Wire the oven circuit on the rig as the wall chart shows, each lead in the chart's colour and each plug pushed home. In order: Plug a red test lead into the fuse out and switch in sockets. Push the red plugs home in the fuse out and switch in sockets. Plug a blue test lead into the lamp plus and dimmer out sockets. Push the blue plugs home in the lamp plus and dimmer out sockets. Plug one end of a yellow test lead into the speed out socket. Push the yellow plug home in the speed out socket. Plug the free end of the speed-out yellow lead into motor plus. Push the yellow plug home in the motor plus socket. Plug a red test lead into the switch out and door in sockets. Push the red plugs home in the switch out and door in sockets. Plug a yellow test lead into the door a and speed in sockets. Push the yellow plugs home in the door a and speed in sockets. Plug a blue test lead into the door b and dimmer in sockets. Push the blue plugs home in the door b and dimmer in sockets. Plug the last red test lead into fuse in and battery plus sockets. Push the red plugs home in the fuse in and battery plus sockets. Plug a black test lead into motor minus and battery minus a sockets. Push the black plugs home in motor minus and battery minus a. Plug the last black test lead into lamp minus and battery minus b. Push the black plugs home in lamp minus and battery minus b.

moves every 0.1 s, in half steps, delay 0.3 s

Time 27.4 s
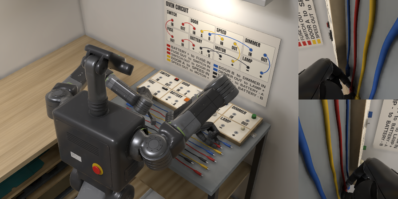C541 R558798510562558447566497575000t514536625i515559627m506544574r490540566l478539560e554708493 L471798589440557556433503426002t514465624i515440626m506456574r490460566l479461560e420740580

Rm500500497l501500497 Lt502491497i502510496m500500497r500500497l500500497
Rt501510497i502487496m500500497r500500497 Ll501500497
Rm500500497r500500497l501500497 Lt501490497i502512496m500500497r500500497
Lm500500497r500500497l501499498
Rm500500497r500500497l500500498 Lm500500497l500500498
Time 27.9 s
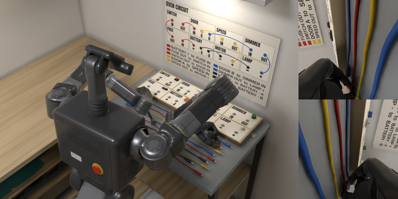C541 R559798510562558447566497575000t514538624i516558626m506544571r490540563l479539557e554708493 L471798589440557556433503426000t515464624i516442626m506456572r490460564l479461558e420740580

Rm500500497l500500498 Lm500500497r500500497l500500498
Rm500500497r500501497l500500498 Lm500500497r500500497l500500498
R499500496 L499498498
R498492497m500500497l500501499 L501492497m500500497r500499498l500499498
R497480499501500504500r499501499l500501499 L501480494498500497500
R493460505506500508500t502508498i502490497m500501498l500501499 L504458492494500492500t501493498i501509497m500500497l500499498
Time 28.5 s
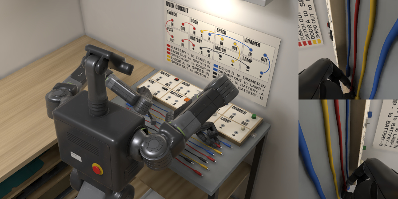C541 R559798510562558447566497575000t514537624i516558626m506544566r491540559l479539553e554708493 L471798589440557556433503426000t514463624i516442626m506456567r491460560l479460554e420740580

R489442505512500514500t501506499i501492498m500500501r499502500l500501500 L508442490488500486500t501495499i501506498m500500499r499498500l500499500e481466508
R486428507519500521500m500500502r500501501l500500501 L511428488481500479500m500500502r499499501l500500501e471460510
R481422515522500526500t501507498i501493498m500499503r500500502l500500502 L514422488475500474500m500500503l500501502e461462510
R473426524524500527500r500499502 L512428492475500474500t501493498m500500503r500500502e455470509
R459436535522500526500 L507438500476500475500e453476505
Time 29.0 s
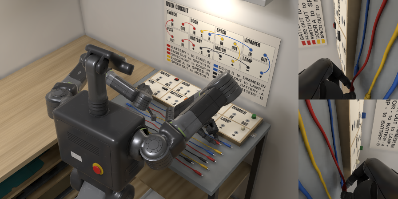C541 R557791511559563449566498575000t515536625i516557626m506545564r490542557l479541552e556702488 L472791587443563554433503426000t514464624i516443626m506456564r490459558l479459552e417737581

R443448551521500524500 L504452509479500476500e452482504
R431458562519500521500 L501464516480500477500
R422464567517500522500e475486527 L499472520481500479500
R418466568517500522500m500500501r500500501l501500501 L499474523482500481500
R418466571519500521500 L499474523482500481500
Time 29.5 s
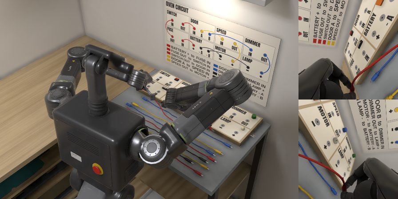C541 R548775519542583464567498575000t515536625i516557627m506544567r490541559l478541554e560689475 L475775586460583538434502425000t515464625i516443626m506456567r490458560l478460554e406729583

R421466568518500519500 L500474522482500481500
R419466570518500519500 L499474520483500478500
R421468569519500521500e467498537 L499476520484500480500
R421468568519500521500e464498536 L497476521482500481500
R422468567517500522500e464502536 L500476522482500481500
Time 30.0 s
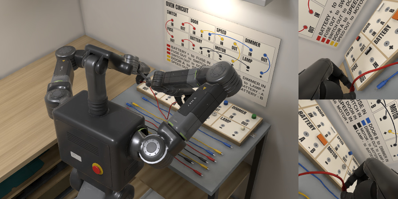C541 R527767538526594478567498574000t515536625i516557627m506544567r490541560l479541555e553687483 L476769591476594523434501425000t515464625i516443626m506456567r490458560l478460554e395728582

R420470567517500522500e464504536 L500476522482500481500
R422468567519500521500 L502476521483502478500
R426472570519498521500 L504478524481500479500
R433476572520498523500t501508498i501492498 L509482530481500479500
R446484578522500526500t501509497i501491497r500500499 L521488541479500476500
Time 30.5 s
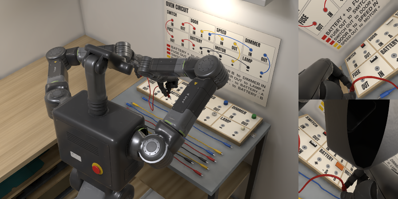C541 R506759557508599493567500574000t515536625i516557627m506544567r490541560l479541555e543687493 L476764597493599508434501425000t515464625i516443626m506456567r490458560l478460554e386728581

R460494583525500526500t501510497i501490497m500500499l500500499e485528525 L532496551476500473500
R471502585526500528500t502511497m500500498r500501498l500500498 L542502561475500471500
R478506588527500530500i502489496m500500497r500501498 L545506566475500471500
R481510586527500530500r500501498l500501498 L545510566475500471500t501493498i501507498l501500501
R484518583527500530500m500501498r500501498 L546514563475500471500t501492498i501508498l501500500e546524507
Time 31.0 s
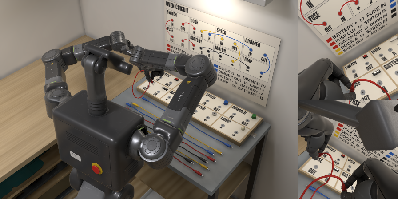C541 R489755578488599511567500574000t514536625i516557626m506544567r490541560l479541554e537693501 L481760606513599489434500425000t515464625i516443626m506456567r490458560l478460554e382731580

R494538572524500525500m500501498 L544528557479500476500t502491497i502509497m500500499r500500499l500499499e549526505
R502560559518500519500 L538542549485500481500t502490497i502510497m500500498r500499498
R512580545515500514500e497570517 L533556538490500485500m500500497r500499497l500499498
R517588532511500509500e505582507 L526560528493500490500
R515584519509500506500e503584505 L520562518495500493500m500499498r500500498l500499498
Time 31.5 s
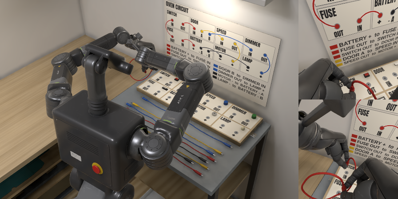C541 R483759601464588531567501574000t515536625i516557626m507545564r490543557l478542552e535706507 L493764622536588468434500425000t515464624i516443626m506456567r490458560l479460554e392737581

R511570509e501570502 L512552511m500499498
R507546503t501509497i501492497e498548501 L504538502
R501524497t501507498i501494498m500500501r500500501e497530502 L501522497t501492498i500508497
R499508496m500499503r500499502l501499502e501516497 Lt501495499i500506498m500501502r500500501l501501501
Rm500499504 Lm500501503r500501502l501501502
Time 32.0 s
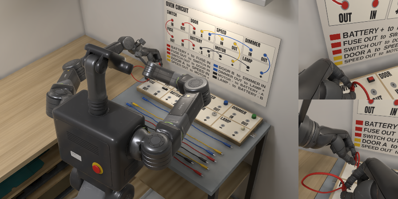C541 R486779610457582538567500575000t515536625i516557626m507545563r490543557l478542552e536725509 L500779630543582462433500426000t515464624i516443626m506455564r490457557l478458551e402745580

Ri501493498r500499502 Lt501493498m500501503r500501503l501501503
Lm500500503
hold
hold
L501496497
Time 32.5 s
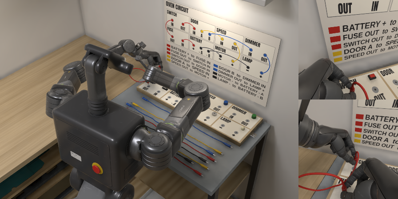C541 R485782610457582538567500575000t515536625i516557626m507544567r490542559l479541553e536729509 L500782630543582462433500425000t515464625i516443626m506456566r490458558l479459553e402747580

R502496496
L502496496
hold
hold
hold
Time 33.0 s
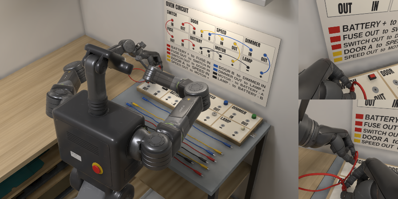C541 R486782610458582538567500574000t515536625i516558626m507544567r490542560l479541554e536729509 L500782630543582462433500425000t515464625i516443626m507456568r490458560l479459554e402747580

R501502497501500504500t501508498i501492498m500500501r500500501l500500501 L499500498497500499500r500500501
R502508496502500506500t501509497i501491497m499500500r499500500 L499504498496500501500t501492498i501508498r499500500
R504510495502500506500m500500499r500500499l500500499 L499508498496500501500m500500499r500500499
R502508496502500506500 L501506497496500501500l500500499
R501506497 L501506497m500500498
R501506497m500500499 L501504497
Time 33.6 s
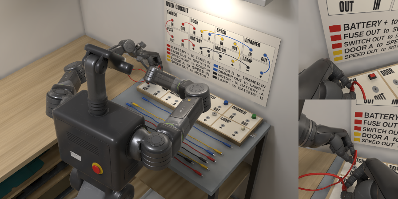C541 R486784609455581539567501574000t515537625i516557626m506544567r490542560l478541554e536730509 L500783630543581460433499425000t515464625i516443626m506456568r490459560l479459554e403747580

R501504497
R501502497 L499500498
hold
L499500496
hold
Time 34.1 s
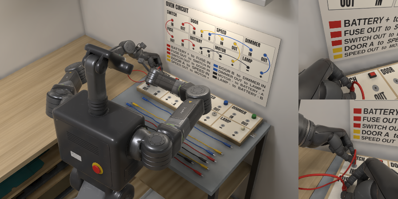C541 R486786609454579539567502574000t515536625i516557626m507544566r490541559l478540553e537732508 L500785630543581459433497425000t515464625i516443626m507456566r490459559l479459553e404748580

hold
L501498497
R501500497 L501500497
R501502497 L501502497
R501504497 L501504497
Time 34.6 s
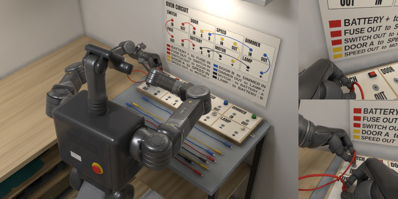C541 R486786609454580539567502574000t515536625i516557626m506544566r490541559l478540553e537733508 L500785630543581459433497425000t515464625i516443626m507456566r490459559l479459553e404748580

Rt501510497i501491497r500501499 L501504497t502490497i502509497r500499499
Rt501511497i502489497m500500499l500501499 Lt502489496i502510496m500500499r500499498l500499499
R501502497t501513496i502488496m500501498r499501498 Lt502487496i502512496m500500498l500499498
R501504497t501514496i502486496m500501498l500501499 L501504497t501486495i502513495r499499498
Rt501515495i502485495m500500498r500501498 Lt501486495i502515495m500499498
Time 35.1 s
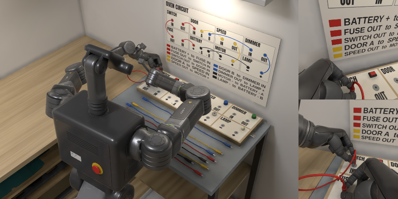C541 R486786609454579539567502575000t515537625i516557626m506544566r490542558l478541553e537733508 L500786630543581459433498425000t515464625i516443626m507456566r490458558l479459553e404748579

R501506497t502516494i503483494l500500499 L499506496t501485495
R499508496m500500499 L498508497i502515494
R499510496
Rt501516495
hold
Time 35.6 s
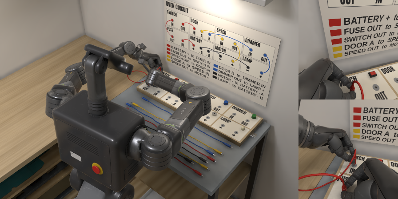C541 R486787609454579539567502575000t515537625i516557626m507545563r490543556l478542551e537733508 L500786630543581459433498425000t515463624i516443626m507455563r490457556l478458551e404748579

hold
hold
R501502497t501512496i502488496 L501500497t501489496i502511496
R501500497t500504499i500496499 L501498497t500496499i500504499
Rt500499500i500501500 L501496497t500501500i500499500
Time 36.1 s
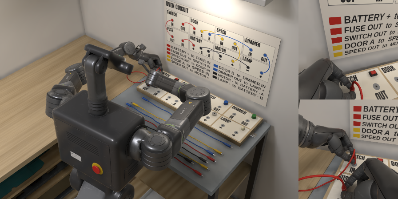C541 R486787609454579539567502575000t515537625i516557627m507545563r490543556l478542551e537734508 L500787630543581459433498425000t515463624i516443626m507455563r490457556l478458551e404749579

R501498497t500499500i500501500 L501494497t500501500i500499500
R499490498t500498500i500502500 L502488496t500502500i500498500
R497482499t500498500i500502500 L503482493t500502500
R497476499t500496499i499505499m500500502r500499501l500499501e495482506 L504476492t500503500i499497500
R497476499t500497499i499503499m500501504r500500503l500500503 L504478492t500502500
R497482499t500499499i499501499m500499506r500499504l501499503 L504484495m500500502r500501501l500501501
Rm500499503l501499506 Lm500499504r500500503l500500503
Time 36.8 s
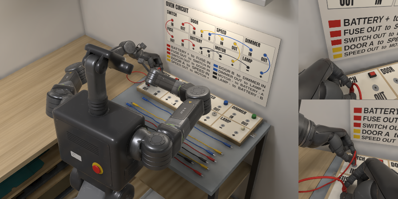C541 R486786610454580539567503574004t515534625i516560627m507545563r490543556l478541551e537733508 L500785629543581459433497425004t515466625i516440626m507455563r490457556l478458551e404748579

Ri500499500m500498505r500497504 Lt500499500i500500499m500501505r500502505l500501504
Rm500499505r500498504l500500503 Li500501499m500502507r500501503l501503504
Rm500500505l500500502 Lr501503504l501502504
Rt501503501i501494500r500500504l501499502 Lt501494500i501505500m499501506r500501505l501501504
R503496498 L501500497
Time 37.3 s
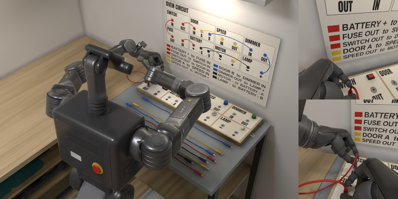C541 R485783610454580539567502574005t515532624i515562626m507543570r490540562l478540558e537731509 L501783629543581459433497425006t514468625i515439626m507455567r490459560l478459555e404747580

Rt500504500i500494500 Lt500494500i500505500
Rt500506500i501494500 Lt500494500i500505500
R501498497i501494500 Lt500497499i500502499
Rt500502499i501496499 Lt500496498i501504498m500500498r500500498l500500499
Rt500509497i501489496m500500498r500500498l500500498 Lt500493498i501507498m501500497r500500497l501500498
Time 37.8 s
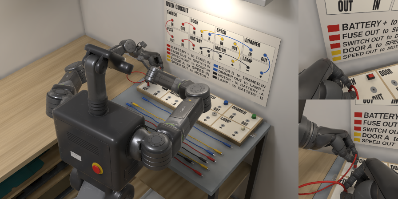C541 R486783610454580539567502575000t515535625i516556626m507544574r490540566l479539560e537730509 L501783629543581459433497425000t515462625i516443626m506457574r490460566l479461559e404747580

Rm500500497r500500497l500500497 Ll501500497
Rm500500497 Lm500500497r500499498
Rt500512497m500500497r500500497l500500497
Lt500493498m500500497r500499498l500499499
R501500497t501512497m500500497r500500497l500501498 Li501507498l500499499
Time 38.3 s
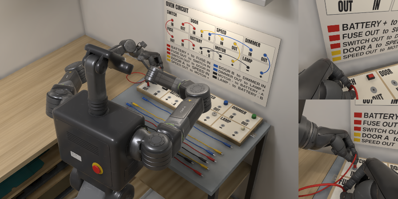C541 R486783610454580539567502574000t515535625i517551625m507544572r490540564l479539558e537730509 L501783629543581459433497425000t515461625i516444626m507457572r490460563l479461557e404747580

R501504497 L498504497l500499499
R502510496 L498510497t500492498m500499499l500499499
R504514495i501492497m500500498r499501499l500501499 L498514497r500500499
R504518495 L499518498t500491497i501508497m500500499l500500499
R502522496 L499522498m500500499r500499499
R501526497 L499526498r500499499
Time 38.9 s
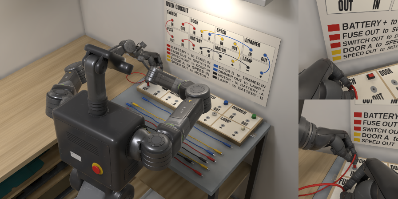C541 R486783610453579539567502575000t516535626i517551625m507544567r491540560l479540555e537731509 L500783629543581459433498425000t515461625i516444626m507456568r490459561l478460555e404747580

R501530497 L499528498
R501530497 L496532498
R501530497r500501499
hold
L497524499
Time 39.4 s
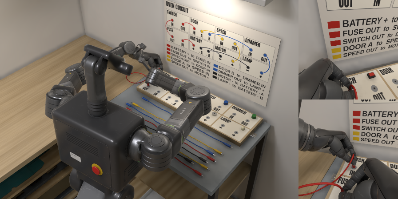C541 R487784609453579540567502575000t518533626i517548625m507544566r490541560l478541554e537732508 L500785629544580459433499425000t517461625i516445625m507456567r490458559l478460554e405749579

hold
hold
hold
R499528498
hold
R500530500
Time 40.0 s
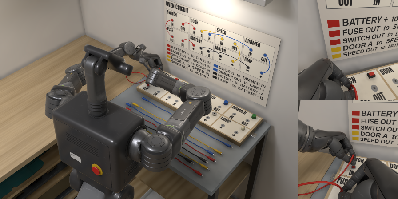C541 R487785609453578541567502574000t519532626i517548624m507544566r490541559l478541554e537733508 L500785629544580460434499425000t517461625i516445625m507456567r490458559l478460554e405749579

hold
R499528498
hold
hold
hold
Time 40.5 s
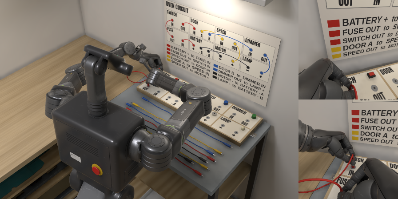C541 R487785609453578540567502574000t520532626i517547624m507544566r490541559l478541554e537733508 L500785629544580460434499425000t517461625i516445625m507456567r490458559l478460554e405749579

R496516498t498507498i501498499 L496520498t499492498i501506499
R496512498t500499500i500501500 L496514498t498498498i500501499m500500502r500500502l501500502
R499506498 L499508498t498504499i499496500m500501504r500499503l500500503
R499500496t499499500i499502501 L497498499t498506499i499495499m500500503r500502506l500500503
R505490489t499499499i499504501 L492488503t498505500i499494500m500500502r500502504
R511482480t499498499i499505501e516482492 L485476506501500502500t498504500i499496500m500500502r500502503l500500502
R509472470499500496500t498495499i498515501m500500503r500500502l500500502 L474466498504500502500t500501500i500498500
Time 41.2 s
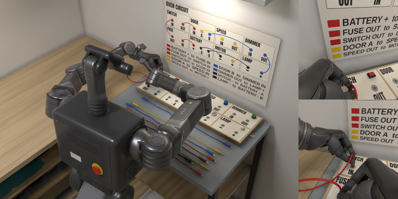C541 R488786610453579540567502574000t521530626i518547624m507544566r490541559l478541554e538733508 L501786629543580459433498425000t517463625i516444625m507456569r490458561l479460556e405749579

R502464460496500491500t497499499i498515501m500500505r500500503 L463462484506500505500m500500502r500500501
R483456451491498487500t496503499i499510500m500500506r500500504 L448456463510500510500t500499500i500501500m500500502l501501501e429470502
R468448447487498485500t497505499m499500505l500500502 L441450446513498515500
R464446444485498481500t498504500m499500502r500500502 L439450440515498519500
R473450443484498480500m500500502r500500502e485438506 L446454442516500520500
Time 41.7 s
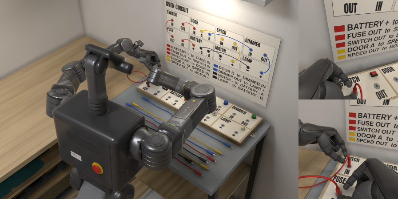C541 R489781605456581538567501574009t518527625i516558626m507544569r490541561l478541555e542728506 L495780630541582461434498425005t515468624i516439625m507456573r490460566l478460559e399746580

R497456446481498476500m500500501l500500501 L457462454519500524500
R522464451479498473500t500501500 L467470466521500527500
R539468454477496470500r500499501 L474476476522498529500
R546472454476496468500l501499501 L476480482523498530500
R548472453476498468500r500499501 L477482484523498530500
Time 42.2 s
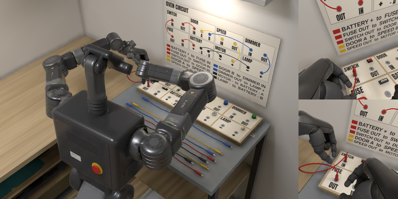C541 R484770591470592527566499575006t515532625i516561626m506544574r490541564l478541557e540713506 L480770617527593474435498424004t515467624i515439625m507456574r490460566l479461559e380737579

R549474455477498470500e497454488 L480482485523500530500
R553478457477498470500 L481484486525500529500
R557486459476498468500l500499501 L482488491525498529500
R565498463476498468500 L483498497525498529500
R573504469476498468500 L488502503525498529500
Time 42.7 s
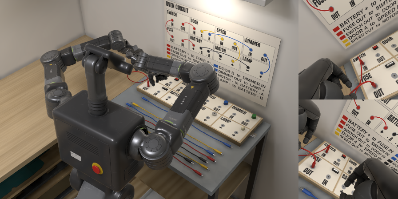C541 R496763579496600507564497577005t515532625i516561626m506544574r490540566l478540559e540702503 L473765614503600494437497422004t515467624i515439625m507456574r490460566l479461559e380731579

R580508472477498470500l501500500e504490492 L491506504523498530500
R581510474477498470500e503488493 L492506506525498529500e530488509
R581514474477496470500e501490494 L490508507526498531500
R580512472479496469500e501494497 L488506508525498529500
R580514472479498469500 L489508505525498529500
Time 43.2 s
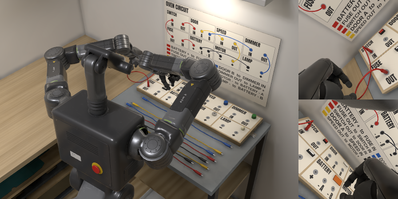C541 R514762569523596486561496579005t515532625i516561626m506544574r490540566l478539560e541696500 L468765615477596515439498421004t515467624i515439625m507456574r490460566l479461559e386728581

R580516472477498470500 L490510507525498529500
R581516474476498468500 L490510507525498529500
R583516473477498467500e514524500 L491510508525498529500
R578514473480498470500e519530499 L490508507524498527500
R571514473481498472500e522530497 L490508507521498527500
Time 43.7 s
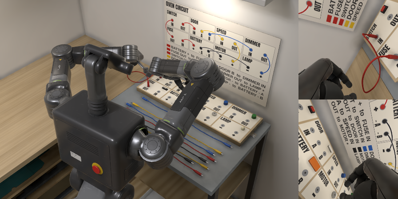C541 R536766562548582469558497581005t515532625i516561626m506544574r490540566l479539559e543695498 L464767618454582535441500420004t515467624i515439625m507456574r490460566l479461559e393726582

R556508479485498479500e520528494 L491504504516500520500
R536508485490498485500e515526497 L494506502512500514500
R517500493e506510498
Re500500500 L499500498502500503500
R501500497500500500500
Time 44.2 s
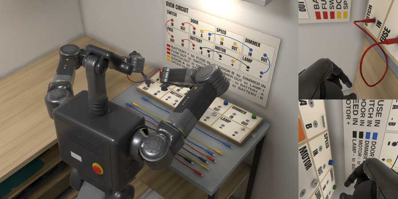C541 R556769556567560457556497583005t515532625i516561626m506544574r490540566l479539559e547702497 L461769621436561548441502419004t515467624i515439625m507456574r490460566l479461559e399727583

hold
hold
B497497497
B487490489
B474481479
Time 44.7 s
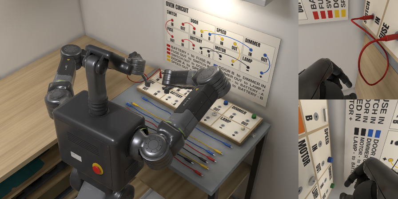C541 R558769555569557456555497583005t515532625i516561626m506544574r490540566l479539559e548702497 L460769621435557549441503419004t515467624i515439625m507456574r490460566l479461559e400727583

B464473471
B460469467
B461471468
B470478475
B482486485
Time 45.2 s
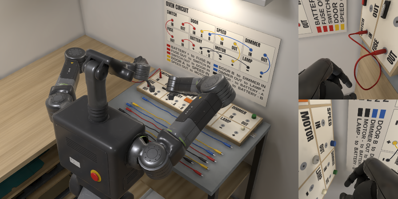C541 R564769537566557452560497580005t515532625i516561626m506544574r490540566l479539559e551702478 L470769608437557553437503422004t515467624i515439625m507456574r490460566l479461559e408726573

hold
hold
hold
hold
hold
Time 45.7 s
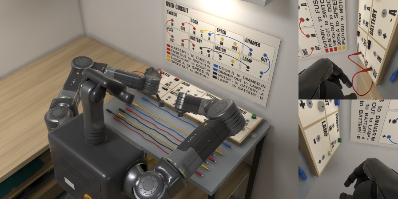C541 R570769509563558447566497575005t515532625i516561626m506544574r490540566l479539559e552703454 L482768587442557558431503428004t515467624i515439625m507456574r490460566l479461559e417727558

hold
hold
hold
R500506500 L500506500
R500514497 L500514497
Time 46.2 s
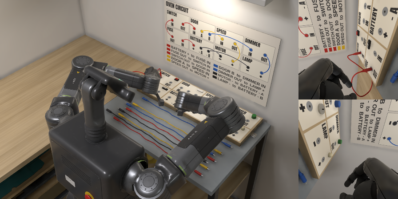C541 R570769510563558447566497575005t515532625i516561626m506544574r490540566l479539559e552702454 L482768588442557558431503428004t515467624i515439625m507456574r490460566l479461559e417727559

R499528496 L499528496
R500538497 L500538497
R501546499e505542509 L499548499
R501548499e508550506 L499550499
R500550497e507548505 L499550499
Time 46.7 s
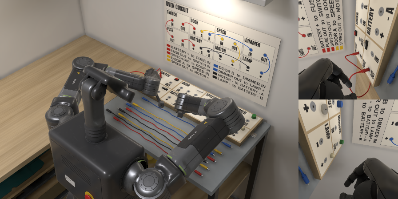C541 R570772510562557447566497575005t515532625i516561626m506544574r490540566l479539559e552704455 L482772589442557558431503428004t515467624i515439625m507456574r490460566l479461559e417728559

R500544497 L500544497
R500532497 L500534497
R500522497 L499522499
L499510499
hold
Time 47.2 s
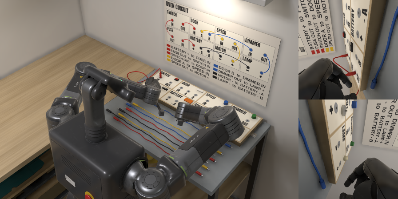C541 R570785510562557447566497575005t515532625i516561626m506544574r490540566l479539559e553715457 L482785589442557558431503427004t515467624i515439625m507456574r490460566l479461559e418735558

hold
hold
R499504499 L501502499500498500500
R499512499e503520500 L501510499
R500524497e504536499 L503520497500498500500
R502532496500502500500e503540500 L502528496500498500500
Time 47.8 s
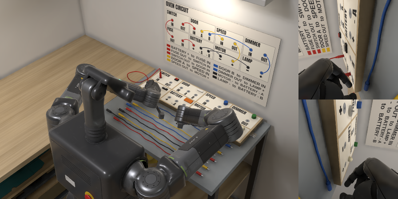C541 R570788510563557447566497575005t515532625i516561626m506544574r490540566l479539559e553717457 L481788589442557558431503428004t515467624i515439625m507456574r490460566l479461559e419737558

R500532497 L500528497500498500500
R496528496 L496526496500498500500
R495518494500500500500 L495518494
R496514493 L496512493
R496510493 L497506494
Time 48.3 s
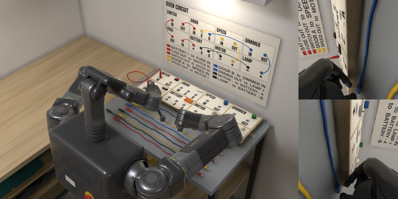C541 R570794510562557446567497574005t515532625i516561625m506544574r490540566l479539559e553724457 L482794589440557556433502426004t515467624i515439625m507456574r490460566l479461559e421740557

R496510493 L496504493e500496500
R496508493 L496504493i500499501
R499506493 L497502494
hold
hold
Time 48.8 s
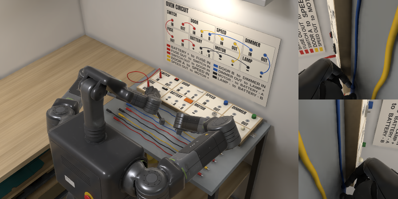C541 R568797509562557447567497574005t515532625i515560625m506544574r490540566l479539559e553726457 L480797588440558556433503426004t515467624i516440625m507456574r490460566l479461559e420741557

Li500501499
Ri500501500 L499498499t501501500
Rt502499500
hold
Lt502501501
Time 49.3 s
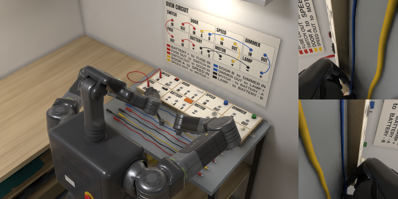C541 R568798509562557447567497575004t514533624i516561625m506544574r490540566l479539559e553726457 L480798587440557556433503426004t514467624i515438626m507456574r490460566l479461559e421741557

L500500497
hold
Rt503499500
Rt503498500
Lt503502500
